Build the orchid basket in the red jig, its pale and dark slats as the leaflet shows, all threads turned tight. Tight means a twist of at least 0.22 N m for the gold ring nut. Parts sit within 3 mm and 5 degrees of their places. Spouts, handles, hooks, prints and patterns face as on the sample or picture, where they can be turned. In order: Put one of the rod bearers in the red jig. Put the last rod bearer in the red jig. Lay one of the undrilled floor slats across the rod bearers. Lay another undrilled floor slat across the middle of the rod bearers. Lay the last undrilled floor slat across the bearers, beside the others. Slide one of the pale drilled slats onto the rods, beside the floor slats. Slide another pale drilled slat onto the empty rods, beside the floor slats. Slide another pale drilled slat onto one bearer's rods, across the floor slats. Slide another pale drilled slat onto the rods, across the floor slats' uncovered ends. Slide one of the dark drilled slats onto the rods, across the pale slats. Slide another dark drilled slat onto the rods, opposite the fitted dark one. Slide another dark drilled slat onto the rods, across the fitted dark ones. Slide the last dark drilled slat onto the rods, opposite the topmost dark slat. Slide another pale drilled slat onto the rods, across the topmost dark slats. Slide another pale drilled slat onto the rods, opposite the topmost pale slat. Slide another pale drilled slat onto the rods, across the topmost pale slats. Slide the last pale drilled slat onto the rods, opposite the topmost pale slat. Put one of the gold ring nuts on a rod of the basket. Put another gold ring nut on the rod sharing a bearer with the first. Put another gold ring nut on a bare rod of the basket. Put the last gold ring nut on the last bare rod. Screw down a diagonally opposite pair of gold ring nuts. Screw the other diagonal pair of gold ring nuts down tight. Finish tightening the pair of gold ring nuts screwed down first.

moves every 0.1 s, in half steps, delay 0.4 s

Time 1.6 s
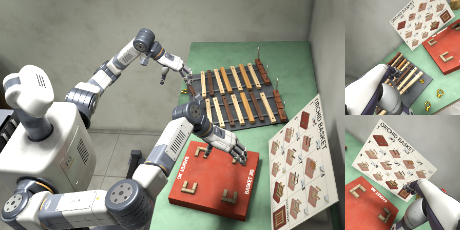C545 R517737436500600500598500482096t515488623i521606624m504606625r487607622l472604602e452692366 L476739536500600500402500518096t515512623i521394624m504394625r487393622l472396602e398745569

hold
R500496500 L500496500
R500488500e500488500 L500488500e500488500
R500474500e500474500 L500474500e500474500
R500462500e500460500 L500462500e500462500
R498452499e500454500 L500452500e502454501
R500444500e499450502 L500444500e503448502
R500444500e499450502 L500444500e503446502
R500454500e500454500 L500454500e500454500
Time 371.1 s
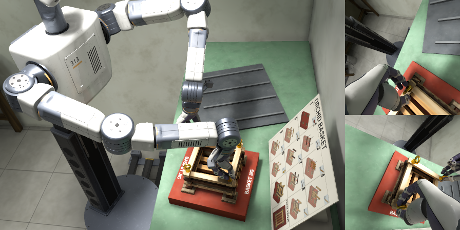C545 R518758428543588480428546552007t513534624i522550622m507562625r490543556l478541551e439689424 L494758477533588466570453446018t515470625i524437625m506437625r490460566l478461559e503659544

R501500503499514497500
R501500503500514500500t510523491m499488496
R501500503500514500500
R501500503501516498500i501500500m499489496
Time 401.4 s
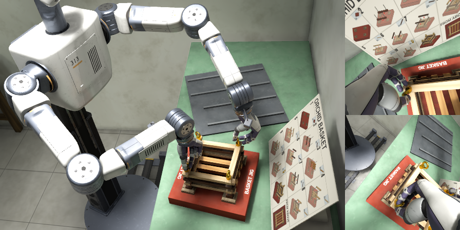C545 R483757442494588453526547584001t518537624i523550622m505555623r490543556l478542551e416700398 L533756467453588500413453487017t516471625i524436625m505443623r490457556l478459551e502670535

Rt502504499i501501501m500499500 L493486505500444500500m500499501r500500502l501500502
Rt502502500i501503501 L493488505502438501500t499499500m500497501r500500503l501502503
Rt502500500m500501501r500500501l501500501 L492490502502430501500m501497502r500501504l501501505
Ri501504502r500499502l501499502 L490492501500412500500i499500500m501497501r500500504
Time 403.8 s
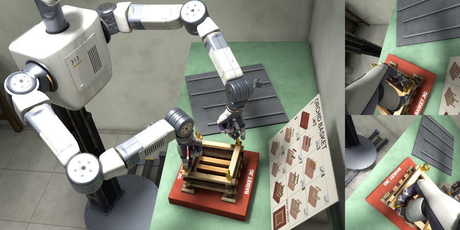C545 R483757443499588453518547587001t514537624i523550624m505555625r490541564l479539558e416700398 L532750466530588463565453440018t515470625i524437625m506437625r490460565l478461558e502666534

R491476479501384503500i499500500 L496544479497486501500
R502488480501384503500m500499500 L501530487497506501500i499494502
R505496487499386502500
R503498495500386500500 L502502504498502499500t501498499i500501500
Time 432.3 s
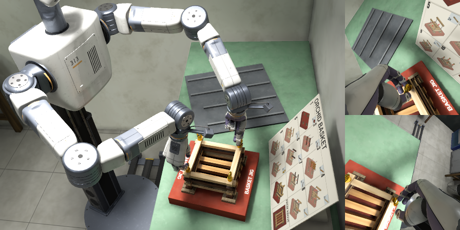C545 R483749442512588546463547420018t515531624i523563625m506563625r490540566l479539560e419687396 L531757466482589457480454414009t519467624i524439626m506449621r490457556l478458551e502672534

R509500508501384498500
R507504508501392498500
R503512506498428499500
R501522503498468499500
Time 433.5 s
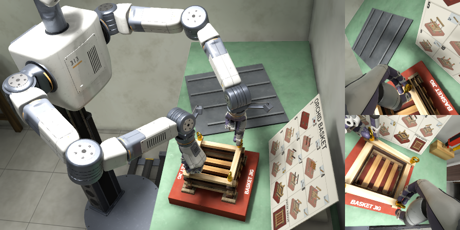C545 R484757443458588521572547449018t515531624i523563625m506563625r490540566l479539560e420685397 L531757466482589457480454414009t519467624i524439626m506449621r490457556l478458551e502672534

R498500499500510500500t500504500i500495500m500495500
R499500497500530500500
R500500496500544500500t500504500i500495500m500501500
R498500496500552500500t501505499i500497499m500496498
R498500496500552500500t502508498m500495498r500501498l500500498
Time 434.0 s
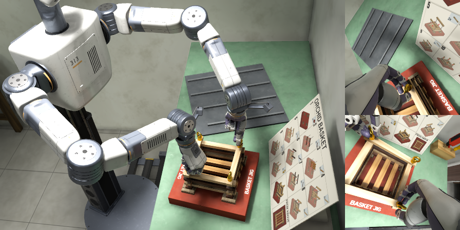C545 R485758443458588521572547449018t515531624i523563625m506564625r490540566l479539560e421686397 L531757466482589457480454414009t519467624i524439626m506449621r490457556l478458551e502672534

R499500495500552500500t502510497i500496498m500492497r500500497
R498500496502552501500t502511497m499491497r500500497l501500497
R498500496501552503500t503513496i499497499r500500497l501501498
R498500496499552502500t505514496m499490497l500501498
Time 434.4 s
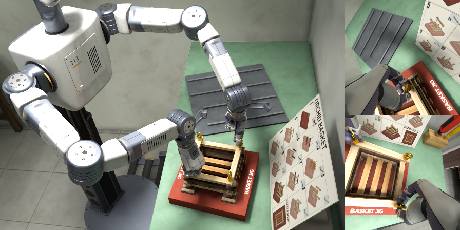C545 R485758442464588531558547433013t514533624i523558625m506563626r490540566l479539560e420686397 L531757466482589457480454414009t519467624i524439626m506449621r490457556l478458551e502672534

R498500496499552502500t505515495i499498499r500501498l500501498
R498500496500546500500t506516494m499489496r500501498
R498500496502534501500t507518494i500498499m499488495
R499500497502522501500t507519494i500498500r500501498l500500499
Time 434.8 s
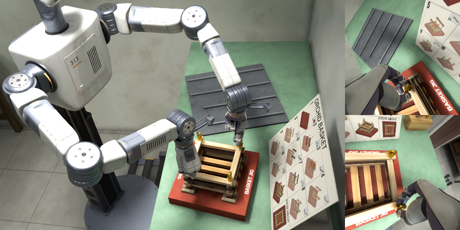C545 R485758442477588541531547418011t512533624i523554624m507564626r490540563l479539557e420688397 L531757466482589457480454414009t519467624i524439626m506449621r490457556l478458551e502672534

R499500497502518501500
R501500498500518500500t508521493i500498500m498487495l500501499
R500500500500518500500t508522492i500498499m498486495r499500499l500501499
R498500499500518500500t509523492l500501499
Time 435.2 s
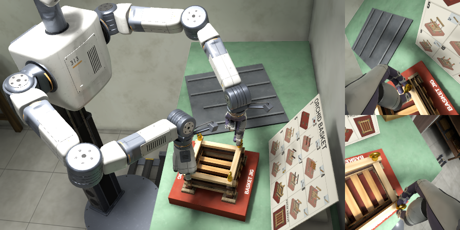C545 R484758441490588546506547412010t512533624i522552623m507564626r490541560l479540555e419689397 L531757466482589457480454414009t519467624i524439626m506449621r490457556l478458551e502672534

R499500497502518501500t509524491i499498499m499485494r500501498l500500499
R499500497502518501500t509524491r500501498l500500498
R500500500500498500500 L500500500500500500500
Rr500501499
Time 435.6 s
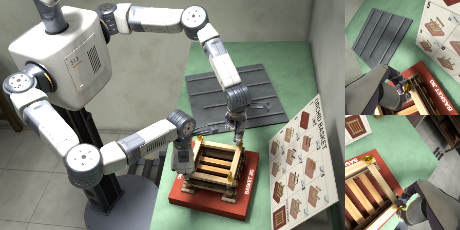C545 R484758441495588547496547412009t512533624i522550622m507564626r490542559l478541553e419690397 L531757466482589457480454414009t519467624i524439626m506449621r490457556l478458551e502672534

hold
hold
hold
Rt510522492m498485494r500500499
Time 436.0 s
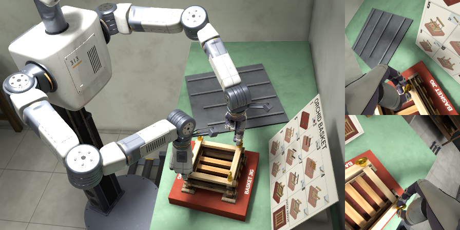C545 R484758441499588547489547412008t511533624i521548622m507564626r490543557l478541552e419690397 L531757466482589457480454413009t519467624i524439626m506449621r490457556l478458551e502672534

R501500498502514501500t510521492i501501500m498486494
R502500497501528503500t510521493m498486495l500501500
R500502496501536503500t510520493i501502501
R500500496502540501500t511521493m499486495
R498500496502540501500t512521493
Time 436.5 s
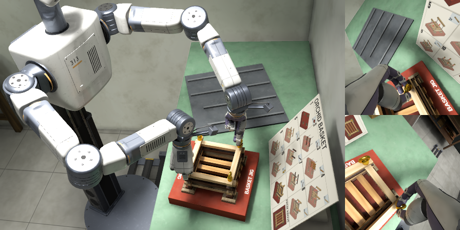C545 R484758441498588547492546412008t512533624i521548622m507564626r490543556l478541551e419690397 L531757466482589457481454413009t519467624i524438626m506449621r490457556l478458551e502672534

R498500496502538501500t513520493i500501500m499487495
R499500497502530501500t514519494i500501500m498487495
R501500498502522501500t513519494i500502500
R502500497500518500500t513519494i500501501
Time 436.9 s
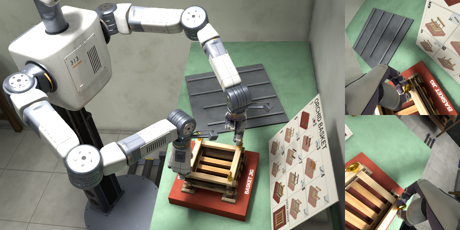C545 R484758441508588546472546416010t510532624i522550622m507564626r490543556l478542551e419691397 L531757466482589457481454413009t519467624i524438626m506449621r490457556l478458551e502672534

R505500496500516500500t514521493i500499500m499485494
R506500494500516500500t514524491i499497499m499484493
R503502499500496500500 L503502499500500500500
hold
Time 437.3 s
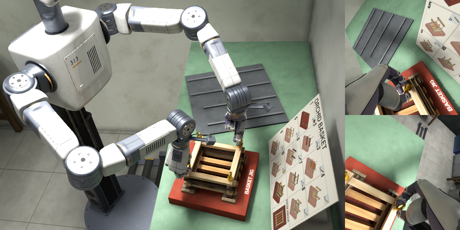C545 R484758441515588545458547422011t511532624i522551622m506565627r490543556l478542551e418692397 L531757466482589457480454413009t519467624i524438626m506449621r490457556l478458551e502672534

Rt503520492i500498499m500491496
Ri500496499m501497500
R506502490 L500502500
R505502491500502500500i500498499m500495498
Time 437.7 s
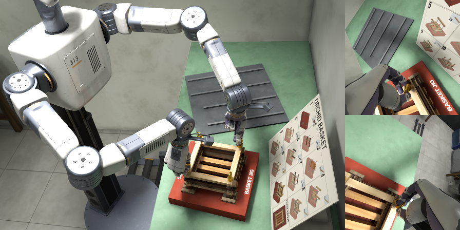C545 R483758442516588545457547423002t515537623i522550622m505556623r490543556l478542551e418693397 L531757466483589457481455413009t519467624i524438626m506449621r490457556l478458551e502672533

Rt505513495i500499500m500496498
R506500494t505503499i501507502m500503500r500498502l501500501
R503500495t504487502i502517503m501515502r500499503l501498505
R502500497t504478503i501522503m501518502r500499506
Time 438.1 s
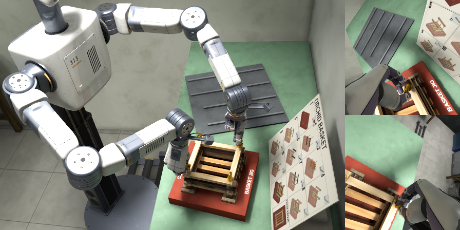C545 R483758442515588545457547423000t511542621i522549622m506554623r490543556l478542551e418692397 L531757466483589458481455413008t519467624i524438626m506449621r490457556l478458551e502672533

Rt503477503i501522503m501519502r500499505
R499504497t501485501i501524503m501515501
R497502501t500496500i500511501m500506500r500500502l500500502 Lt489478491
Ri500501500m499500500r500500502
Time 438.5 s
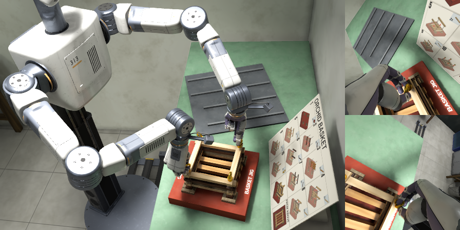C545 R483757442516588545457547423007t513535623i523555623m506561624r490542558l478541554e418692397 L531757466483589458481455413008t519467624i524438626m506449621r490457556l478458551e502672533

Rm500497500 L497500501
Rt500501500i500497500r500500502l500500501
R499500502 Lt494480492
Rr500500502
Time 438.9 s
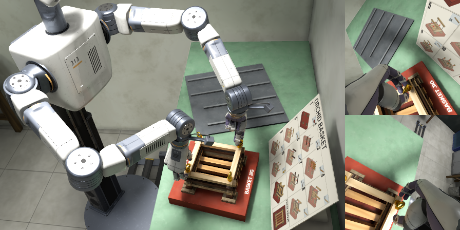C545 R483758442516588545457547423045t515518624i524578626m507577625r490541563l478540557e418692397 L531757466483589458481455413007t514466624i524439626m506448621r490457556l478458551e502672533

Rr500499501l501499501
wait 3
R500494500 Lt496487495i499508497
R500486500 L497500501498496499500t499497499i500502500
R500476500 L496502500497464501500t500502500i500498500m500498500
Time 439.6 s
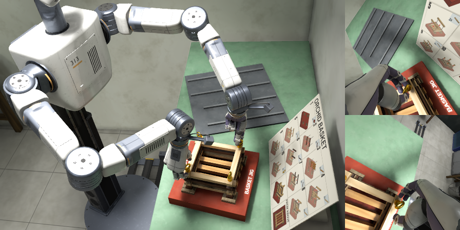C545 R483758442516588545457547423041t515519624i524574626m507575625r490540566l479539559e418692397 L531757466483589458481455413007t514466624i525439626m506448621r490457556l478458551e502672533

R499470502 L494502499497432501500t499503500i500496500m500496500
R499464502 L492498498498420499500t499505500i500493500m500492501r500500501l500500501
R501456498t500505500i500494500m500495500 L495492497498432499500t500505500m500491503r500502503l500502504
R501442494 L498478496498458499500t500503500i499498500m500492503r500501503l500501503
R499426486t500505500i500494500m500495500 L499470497i499501500m500494503r500502506l501502505
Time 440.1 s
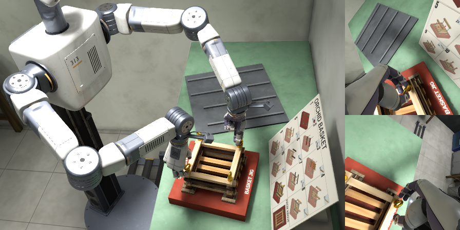C545 R483755442516588545457547423041t515519624i524574626m507575625r490540566l479539559e418691396 L531758466489589455494454411010t515468624i524439625m506448621r490457556l478458551e502672534

R495412460t500504500i500496500m500495500 L500460500r500500504l500500503
R492406430t500504500e471432467 L497458498m500498501r500500504l500500503
R490422397t500508498i500495499m500496499r500500499e455430458 L476462486500500500500r500500502l500500502
R488442377t500502500i500499500m500499500r499500500 L449470473502498501500m500499500r500500502e495474493
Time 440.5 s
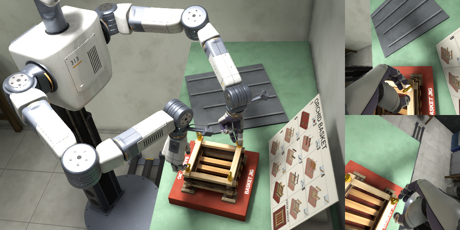C545 R483745441516588544457547423032t515523624i524569626m507570625r490540566l479539559e418687395 L531755466508588454528453416022t515472624i524433626m506438624r490458559l478460554e502672534

R486466365 L418482457502494501500
R487476363r500500501 L398486445500492500500r500501501l501500501
R487494363 L382500441500490500500r500501501
R488496368 L380500440500488500500i500501500r500501501l500500501
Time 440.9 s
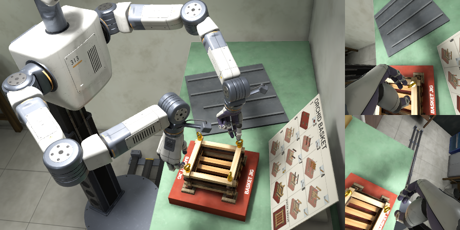C545 R481729427516588544457547423021t515529624i524564625m507565625r490540566l479539559e413675389 L528748464508588453528453416023t515473624i524434626m506435625r490459564l478460558e502667535

R489500387 L383500442500488500500t501494499i500504499m500503499
R490500409 L387502444499490502500t500497500i500503500m500502500
R495500437 L404504451499492502500t501493498i500504499m500503499r500500499l501500500
R498500460 L423510462t500501501i500500501m500500501r500500501
